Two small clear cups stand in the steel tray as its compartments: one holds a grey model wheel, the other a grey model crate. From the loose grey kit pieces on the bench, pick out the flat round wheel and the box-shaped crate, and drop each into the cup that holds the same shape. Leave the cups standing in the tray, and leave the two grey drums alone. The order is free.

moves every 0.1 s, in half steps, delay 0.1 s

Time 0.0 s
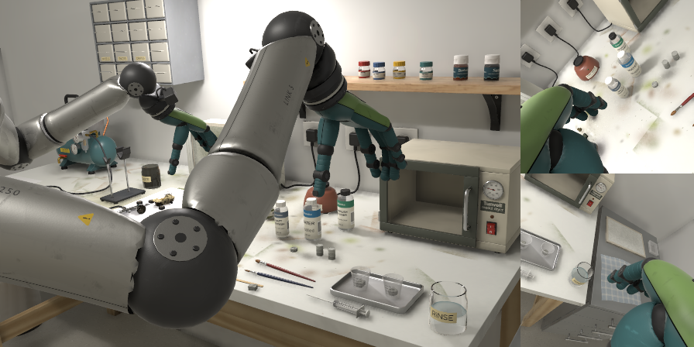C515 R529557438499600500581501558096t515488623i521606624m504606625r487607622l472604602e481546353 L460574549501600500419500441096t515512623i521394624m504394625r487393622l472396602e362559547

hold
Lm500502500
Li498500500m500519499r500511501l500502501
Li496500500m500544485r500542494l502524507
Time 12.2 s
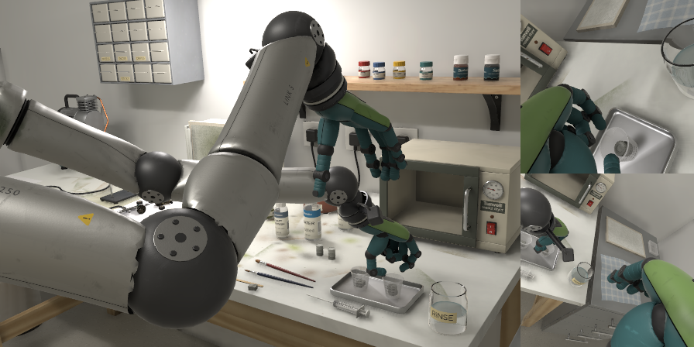C515 R529557438499600500581501558096t515488623i521606624m504606625r487607622l472604602e481546353 L557624499500600500406500467017t517475607i517431608m506456574r491460563l478460557e449567496

Lr500500502l500500502
Lr499499502l501501503
Ll501501502
hold
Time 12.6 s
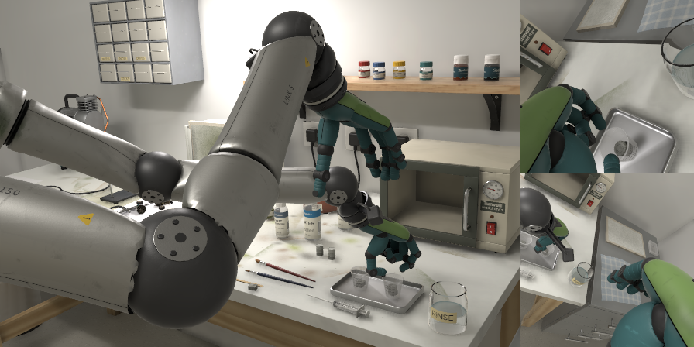C515 R529557438499600500581501558096t515488623i521606624m504606625r487607622l472604602e481546353 L557624499500600500406500467017t517476607i517431608m506456574r490460566l479461560e449567496

hold
L497482500t500501500i499499500
L490468501500502500500e490500527
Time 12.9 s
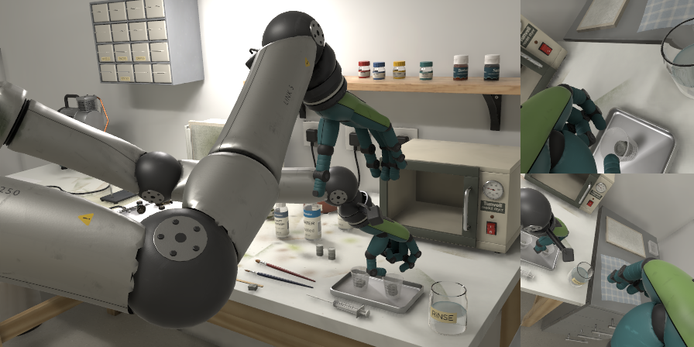C515 R529557438499600500581501558096t515488623i521606624m504606625r487607622l472604602e481546353 L557623499500600500406500467017t517476607i517431608m506456574r490460566l479461560e449567497

L460474512499512501500
L425488519499524501500
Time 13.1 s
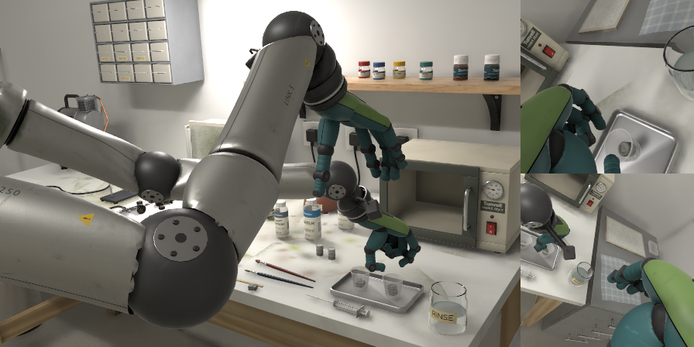C515 R529557438499600500581501558096t515488623i521606624m504606625r487607622l472604602e481546353 L555619499500600500405501469018t517476607i517430608m506456574r490460566l479461560e445568503

L401498526499532501500
L395502526499536501500
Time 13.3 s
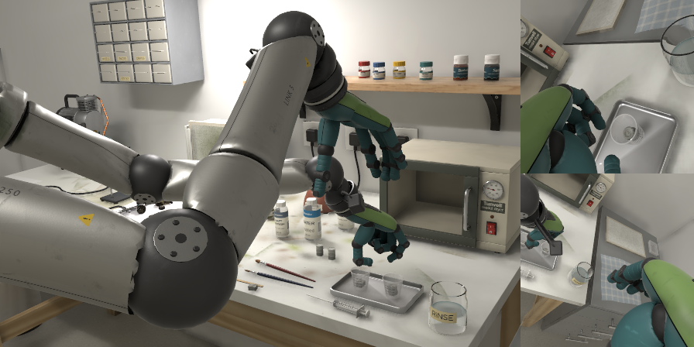C515 R529557438499600500581501559096t515488623i521606624m504606625r487607622l472604602e481546353 L546618502500600501402501478018t517476607i517430608m506456574r490460566l479461560e435574512

L394504527499536501500
L393504529499536501500
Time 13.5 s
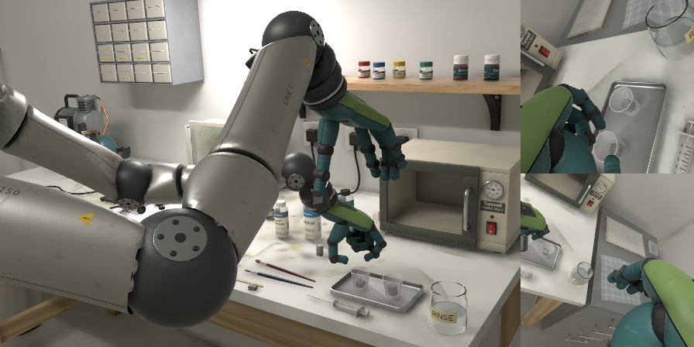C515 R529557438499600500581501558096t515488623i521606624m504606625r487607622l472604602e481546353 L535618505500600501400500492018t517477607i517430608m506456574r490460566l479461560e424576521

L393504529499534501500
L393504529497534503500
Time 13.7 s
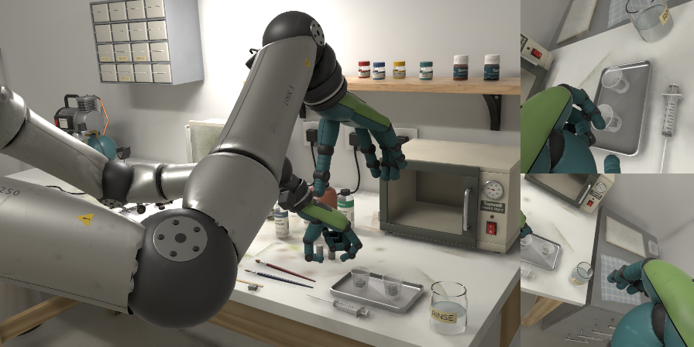C515 R529557438499600500581501559096t515488623i521606624m504606625r487607622l472604602e481547353 L523618508501600501400501505018t517477607i517430608m506456574r490460566l479461560e414576529

L393504529497536503500
L393504529499536501500
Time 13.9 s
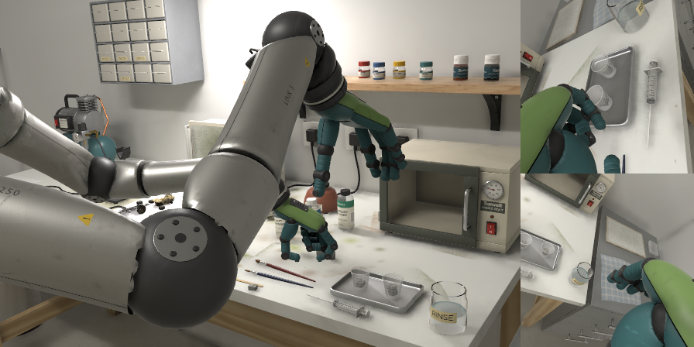C515 R529557438499600500581501558096t515488623i521606624m504606625r487607622l472604602e481547353 L512619511500600501402500517018t517477607i517430608m506456574r490460566l479461560e403574536

L397504527497534500500
L410506526497530500500
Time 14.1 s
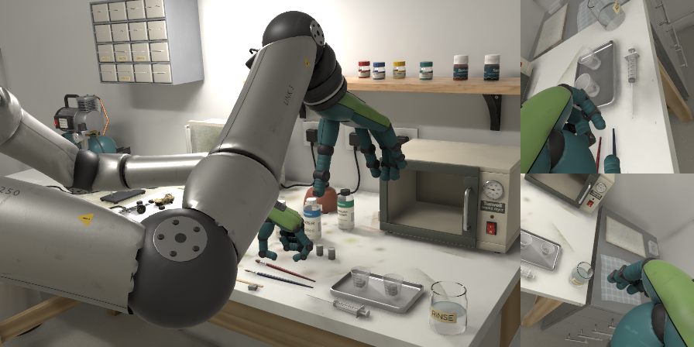C515 R529557438499600500581501559096t515488623i521606624m504606625r487607622l472604602e481547353 L500619514501600501405500530018t517477607i517430608m506456574r490460566l479461560e393569542

L441518517499520501500
L473530507
